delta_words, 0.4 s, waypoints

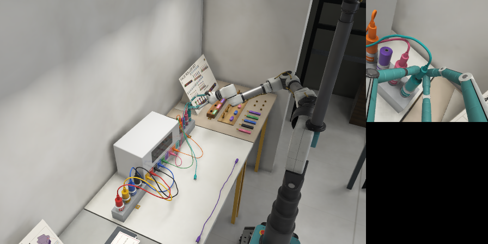R 45 1319 1849, -85 51 14, 15 -2 99, 6, tips 0 -21 198, 4 1 199, -3 0 199. Base. Camera 2341, 0 62 79, 100 0 0

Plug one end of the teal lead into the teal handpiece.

R right 2 down 10 cw 5 open 37t500528490i462479476m538479476 B500500500
